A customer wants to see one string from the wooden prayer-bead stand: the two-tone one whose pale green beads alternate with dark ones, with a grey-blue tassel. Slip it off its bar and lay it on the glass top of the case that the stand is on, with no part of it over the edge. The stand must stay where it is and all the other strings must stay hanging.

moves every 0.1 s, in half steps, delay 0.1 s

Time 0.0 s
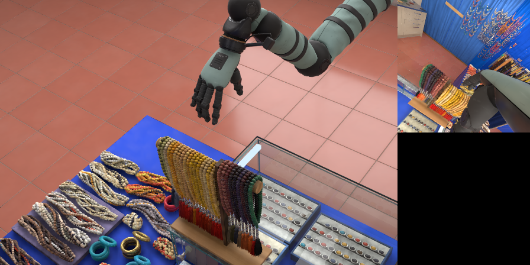C544 R492733512500600500437500422096t515488623i526605624m505606625r484606622l460602603e552743564

hold
B500497500
B500490500
B500480500
B500470500
B500461500
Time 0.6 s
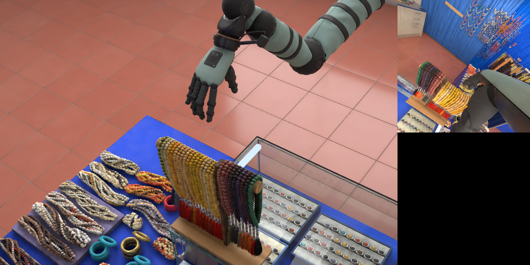C544 R486734517500600500437500422096t515488623i526605624m505606625r484606622l460602603e545743569

B500453500
B499446500
B499441500
B500437500
B500434500
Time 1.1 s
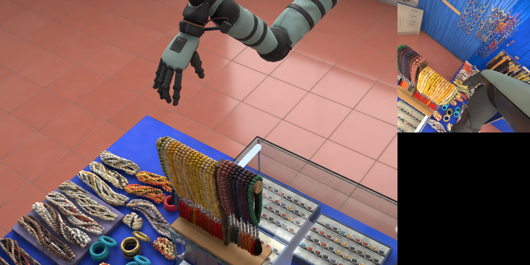C544 R463734536500600500437500422096t515488623i526605624m505606625r484606622l460602603e522743588

B500433500
B500434500
B500436500
B499439500
B499443500
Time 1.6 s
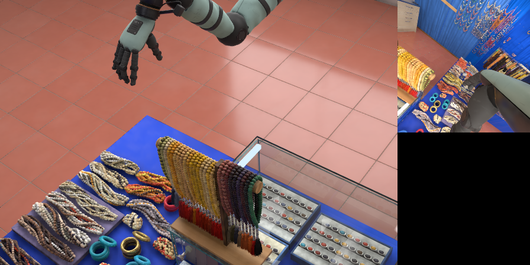C544 R434733559500600500437500422096t515488623i526605624m505606625r484606622l460602603e494743611

B500450500
B500458500
B500466500
B500475500
B500484500
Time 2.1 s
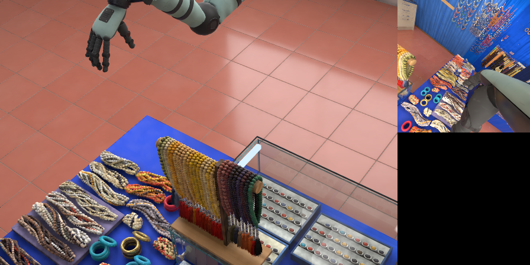C544 R417733573500600500437500422096t515488623i526605624m505606625r484606622l460602603e477743625

hold
hold
hold
Rm500499500 B500499500
Rm500485500r501492501l500499501
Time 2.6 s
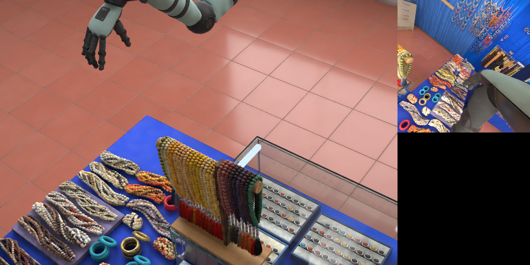C544 R416733574500600500437500422096t515488623i526605624m505606625r484606622l460602603e476743626

Rm500453485r503462496l504480506
Rm500445465r505438470l511449497
Ri500499500m500459453r504447450l512439470
Rm500483464r501473454l507460452
Rm500495483r500495474l502486463
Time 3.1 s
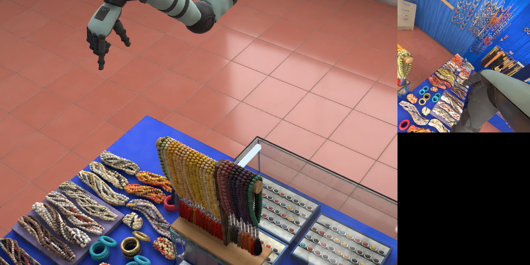C544 R416733574500600500437500422072t515488623i526604625m505545580r489540577l473537578e475743626

Ri500501500m500498495r500500491
Rr500501495l500500495
R501506495499502498500t500503501i499492501l500501497
R505518485496508498500t500507501i499488501r500500499
R511532475495512496500t500510501i499489500
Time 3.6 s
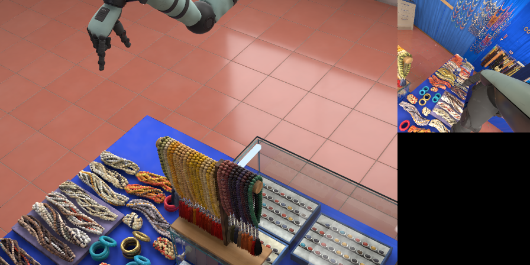C544 R417735573501600499435500424064t515491624i525597626m505543575r489540566l473537560e476745625

R516542465492518495500t500510500i499491498
R521552457488522495500t500510499i499491494
R524562451485526495500t500510494i499490490
R526564450483528494500t500511489i499491487
R528562449479526496500t500510485i499491490
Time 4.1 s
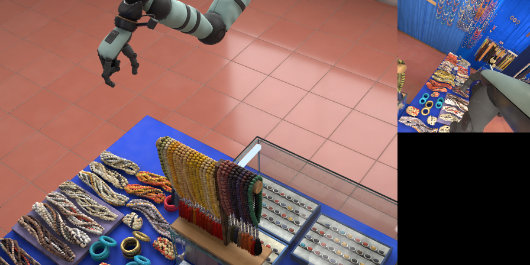C544 R422750560505599487420496440038t515509619i524580615m505543575r489540566l473538560e485757625

R526558454476524495500t500510490i499491495
R524552458474522495500t500510495i499490499
R521544462472520496500t500511499i499490500
R519536470475516496500t500510499i499495499
R515530475477512497500t500503499i500496499e517534525
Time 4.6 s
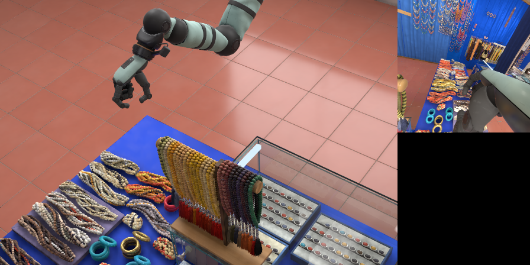C544 R429763548504593463410487458015t515525609i523566610m505543575r489540566l473538560e495770629

R515528475474510495500e506530534
R519528477469508491500t500499500
R521528476468504489500t500502500
R517526478467500487500t500503500
R512524486469498483500t500501500i500498500
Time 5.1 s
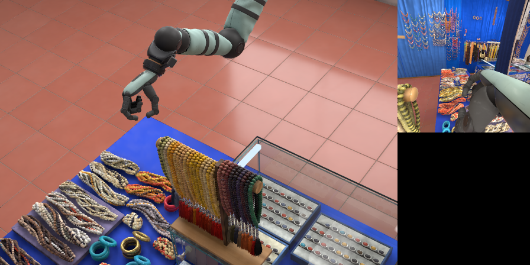C544 R434770541508579439407485468012t515527608i522564609m505543575r489540566l473538560e497778637

R513522490472496480500t501503499i500495499m500500498r500501498l500500498
R509522492473494479500t500502500i500500501m500500499r500501500l500500499
R509522492477492477500i500502501l500500501
R509520495479490473500m500500501r500500501l500500501
R505518497481490472500
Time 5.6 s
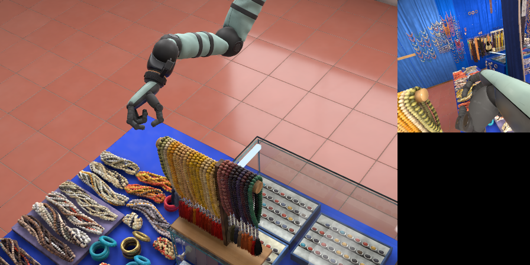C544 R438775538528559424407497464009t516529608i522564610m505543574r489541566l473538560e495779643

R504518500483492471500
R506516499484492470500
R506514499486492469500
R504512500487492470500
R504512500489492469500
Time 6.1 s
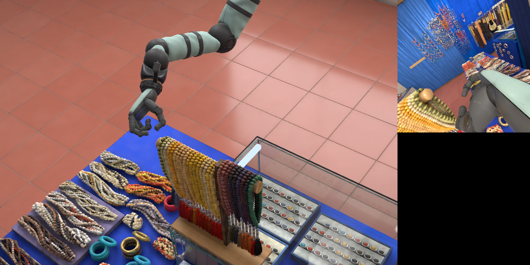C544 R440779538547536420412518456009t516529608i522564610m505543574r489541566l473538560e490777645

R503508498489494469500
R502504499493496481500
hold
hold
R500500500500500500500
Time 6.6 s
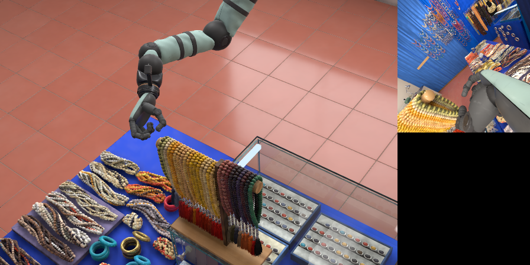C544 R441779537555524420417528452009t515529608i522564610m505543574r489541566l473538560e487775646

R501500497
R506500490496500498500
R514502480491500493500
R521504469488500491500
R527502459484500489500
R530502452480502486500
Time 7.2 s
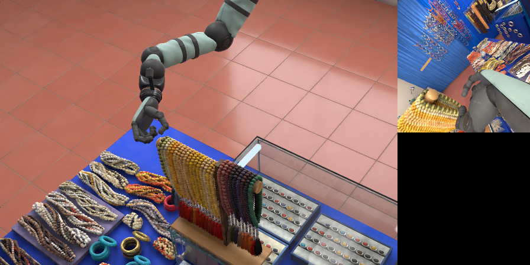C544 R444779532556515418419529450009t516529608i522564610m505543574r489541566l473538560e490776643

R535504449477502486500
R535502449485500490500
R531500454
R522498463
R516502476
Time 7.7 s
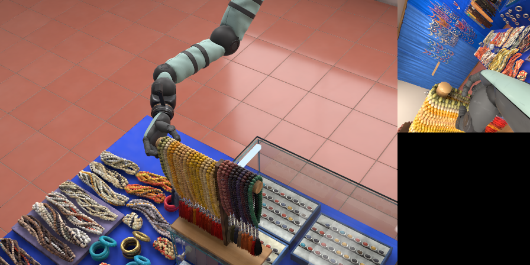C544 R453779519556500417421529446009t515529608i522564610m505543574r489541566l473538560e494775637

R507500489
hold
hold
hold
Rt500503500i500496499
Rt500505500i500495499
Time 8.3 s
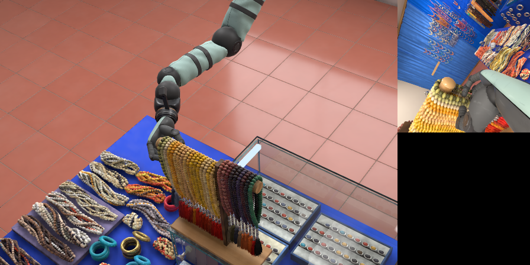C544 R455779516556501417421529446008t515530608i522563610m505543574r489541566l473538560e495775636

Ri500495500
Rt500503500i500495500
Rt500502500i500496500
Rt500502500i500495500
Rt500503500i500495500
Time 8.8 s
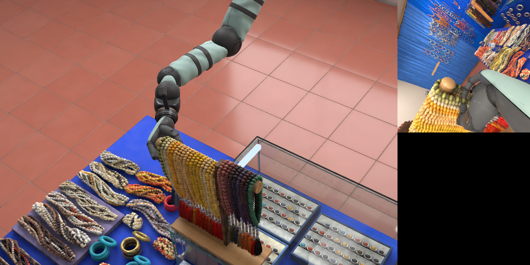C544 R455779517556501417421529446000t516535608i522556610m505543574r489541566l473538560e495775636

Rt500499500i500499500
Rt500502498i500499498m500500499r500500499l500500499
Rt501505497i500496497m500500497r500500497l500500497
Rt501505498
Rm500500497r500500497l500500497
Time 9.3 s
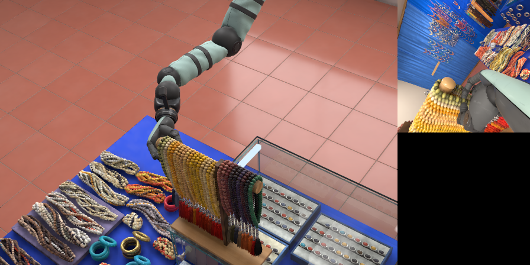C544 R455779517556501417421529446000t516536607i522554609m505543572r489541564l473538557e495775636

Ri500496498m500500497r500500497l500500498
Rt501504499m500500497l500500498
Rm500500497r500500497l500500498
R500498500t501506498i500494497m500500497l500501498
R498496501t501508497i499492496m500500497r500501497l500501498
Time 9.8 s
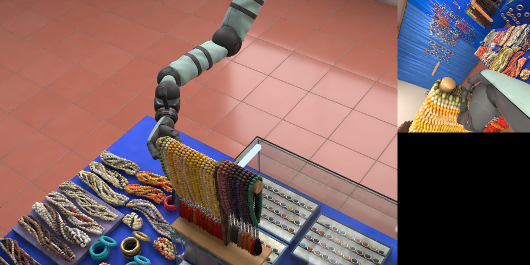C544 R455779517556501417421530446000t516536608i521554609m505543567r489541560l473538554e495775636

R493496504m500500497r500501497l500501498
R484496512m500500497l500501498
R477498520m500501498r500501498
R468498528l500501499
R469500535
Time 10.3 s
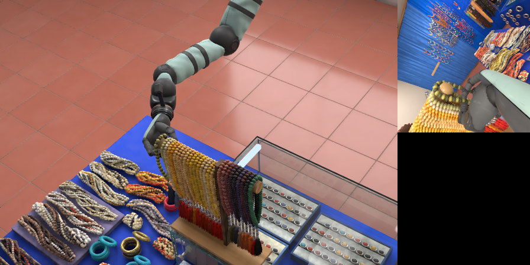C544 R450778521556500417421530446000t515537608i521553609m505544563r488542556l472539551e492774638

R482500536
R501504537
R516504539
R531506544
R544510546
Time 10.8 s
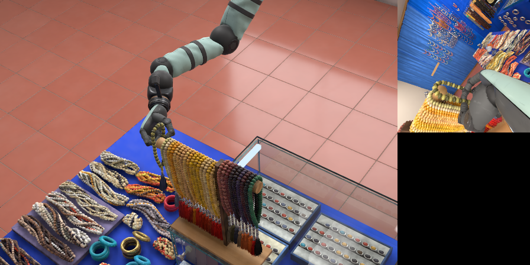C544 R451779532556501417421530447000t515537608i521553609m505544563r488542556l472540551e495781646

R552514544
R559518532502498503500
R567522518506494506500
R575526504508492509500
R578528493510490513500
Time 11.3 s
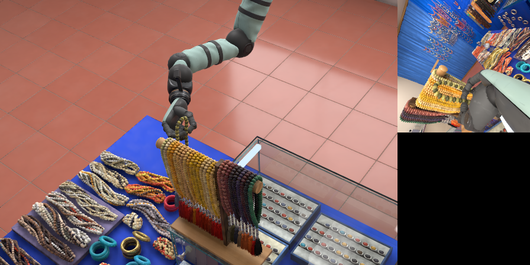C544 R468785539558507419421528445000t515537608i521553609m505544563r488542556l472540551e508791654

R579530481514488515500
R577532473515486517500
R579532472516484519500
R578532470518484522500
R579536469516484523500
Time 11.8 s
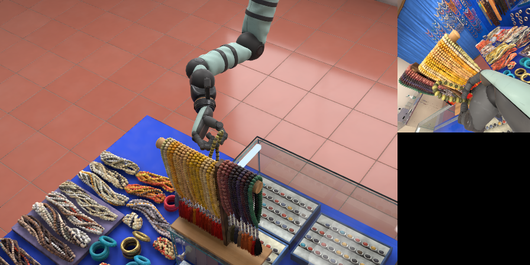C544 R490794533565528430424523439000t515537608i521553609m505544563r488542556l472540551e515793651

R579540472516484523500
R579546472516484523500
R576546471514484524500
R572544473515484526500
R569540475516484527500
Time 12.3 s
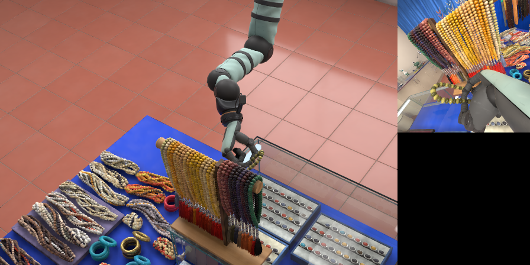C544 R509806527566550444429517431000t514537608i521553609m505544563r488542556l472540551e521793647

R567536476515482529500
R564536478514482527500t504508496m500501499r500501500
R561530478514484527500
R561526478514484527500
R562524479512482528500
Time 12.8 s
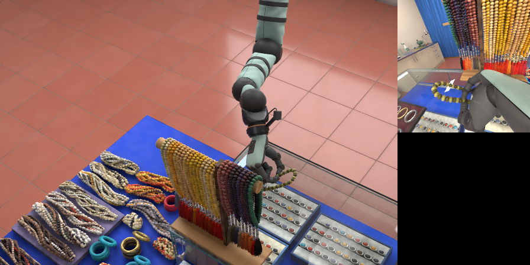C544 R529818520556575465439509421000t515537608i521553609m505545562r488543556l472540551e529791639

R562522479512482528500
R565518476513484530500
R566518475511484531500
R570520477510482529500
R568522478510484529500
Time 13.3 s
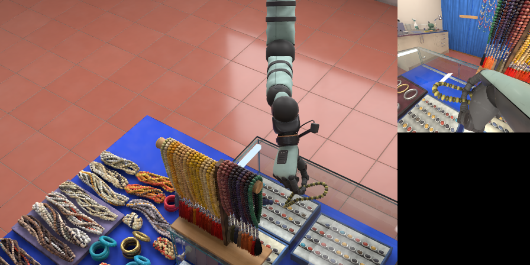C544 R546824515538591483452503412000t515537608i521553609m505545562r488543556l472540551e540788631

R564524478509486532500
R557530482509486532500
R546536484510488529500
R534540487508490525500
R527538491506492522500
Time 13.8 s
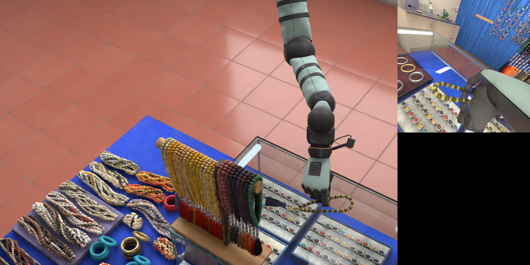C544 R560833510514599495463500407000t515537608i521553609m505545562r488543556l472540551e554780621

R520534495506494518500
R515524494504496511500
R507516496502498508500
R502508499
hold
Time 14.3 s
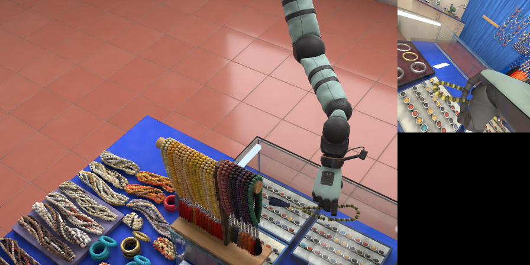C544 R563840510503600499467500406000t515537608i521553609m505545562r488543556l472540551e558775617

Rt502507497i499492495
hold
R502500499t501504498i500495497
R504500500t500501500i500499500
R506498499t500499500i500501500
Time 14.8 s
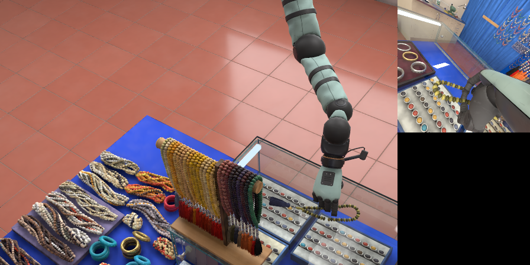C544 R563840509503600498466500406000t515536608i521554610m505545562r488543556l472540551e559775617

hold
R503492498i500501499
R502484499t501499500i500501500
R502470499t501495500i501505500
R500458500t500491500i501511500m500499505r500498504l500499504
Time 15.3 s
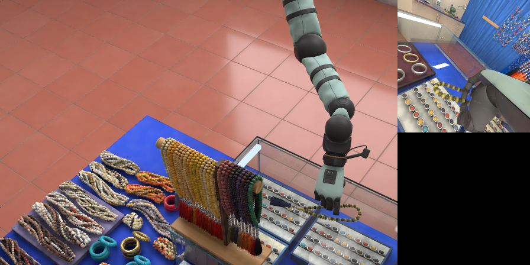C544 R564836509503600498466499406002t516534608i522557610m505545562r488543556l472540551e559775616

R499446498t500489502i501512500m500498507r500497506
R500434496t500489501i501511500m500499508r500497507l500499505
R501430495498500492500t500490500i501510500m500500506r500499505l500499504
R499438494493500481500t500489502i501510501m500500505r500500504l500499504
R494450494492500475500t500490507i501511506
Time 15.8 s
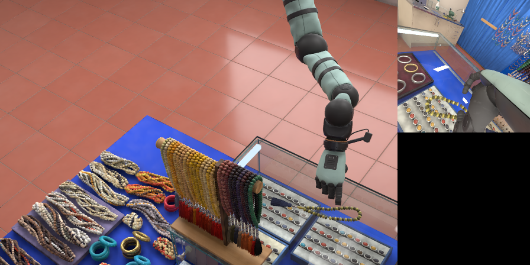C544 R564819508510599495466499406027t515517609i523575610m505544573r489540564l473538558e558775617

R496454493491500473500t500493506r500500502
R497460495491500473500t500497503
R498468497493500476500
R498476497494500482500
R500480496495500487500
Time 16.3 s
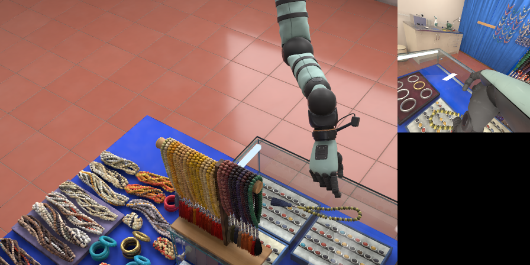C544 R564808506531594488466500406037t515511615i524582616m505543574r489540566l473538559e549779619

R501488497497500490500
hold
R500498500
hold
hold
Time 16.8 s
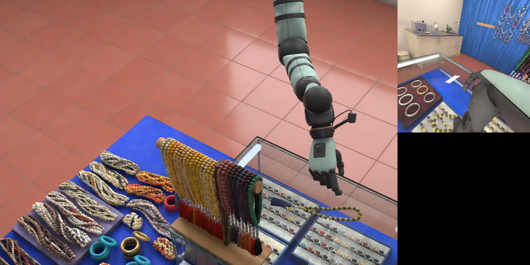C544 R565806506535593487466500406037t515511615i524582616m505543574r489540566l473538559e547779619

hold
hold
hold
hold
hold
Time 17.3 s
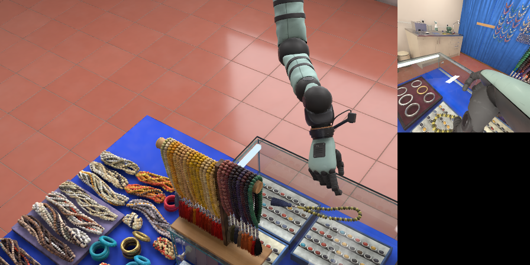C544 R565807506535593487466500406037t515511615i524582616m505543574r489540566l473538559e547779619

hold
hold
hold
hold
hold
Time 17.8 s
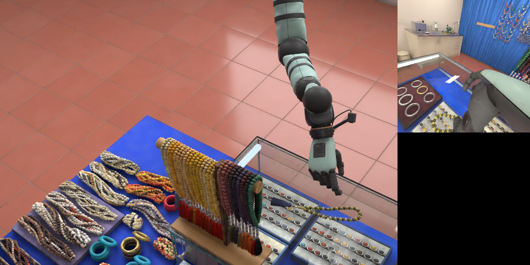C544 R565807506535593487466500406037t515511615i524582616m505543574r489540566l473538559e547779619

done
